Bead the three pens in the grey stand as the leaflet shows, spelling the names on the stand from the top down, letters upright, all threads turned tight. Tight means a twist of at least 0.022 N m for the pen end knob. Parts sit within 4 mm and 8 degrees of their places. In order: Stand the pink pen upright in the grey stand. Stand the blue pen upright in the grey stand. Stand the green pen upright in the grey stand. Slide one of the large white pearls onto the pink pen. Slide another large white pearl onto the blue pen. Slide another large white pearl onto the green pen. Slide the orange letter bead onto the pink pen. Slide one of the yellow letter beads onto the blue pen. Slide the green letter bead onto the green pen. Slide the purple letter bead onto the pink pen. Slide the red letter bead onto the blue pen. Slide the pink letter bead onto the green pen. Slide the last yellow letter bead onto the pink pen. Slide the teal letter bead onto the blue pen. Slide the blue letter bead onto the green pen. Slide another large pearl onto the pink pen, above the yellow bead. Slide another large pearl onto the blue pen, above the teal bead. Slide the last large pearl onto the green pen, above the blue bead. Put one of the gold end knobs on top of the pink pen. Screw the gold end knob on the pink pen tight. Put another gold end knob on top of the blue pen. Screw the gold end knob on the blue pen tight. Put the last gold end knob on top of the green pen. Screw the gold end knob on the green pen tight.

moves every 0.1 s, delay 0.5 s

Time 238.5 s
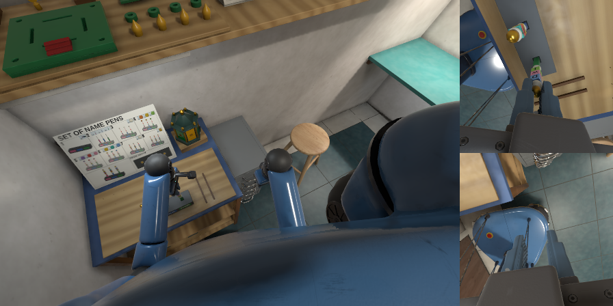C560 R534684322497600509594500535028e551649241 L446691316499600500519500598012e446651239

L500500500500558500500
L500500500500557500500
L500500500500557500500
L500500500500557500500
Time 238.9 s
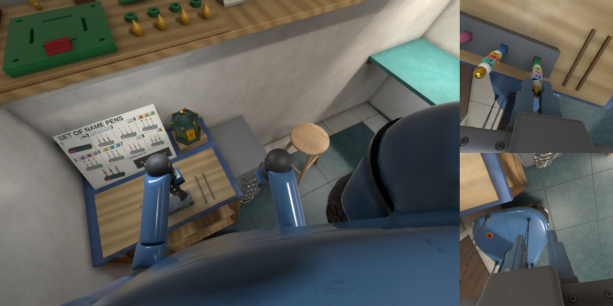C560 R534684322497600509594500535028e551649241 L446691316499600500587501549012e446651238

L500500500500557500500
L500499500500558500500
L500499500500558500500
L500500500500557500500
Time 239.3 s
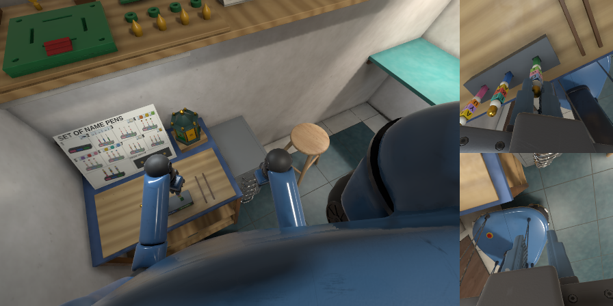C560 R534684322497600509594500535028e551649241 L446691316500600501593501464012e446651238

L500500500500557500500
L500500500500558500500
L500500500500558500500
L500499500500556500500
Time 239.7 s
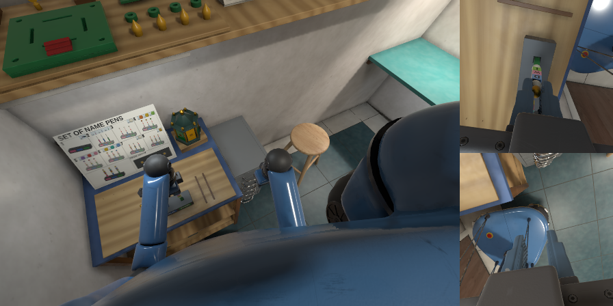C560 R534684322497600509594500535028e551649241 L446691316500600501533500405012e446651238

L500499499500550500500
L500500499500541500510
L500500500500524500505
hold
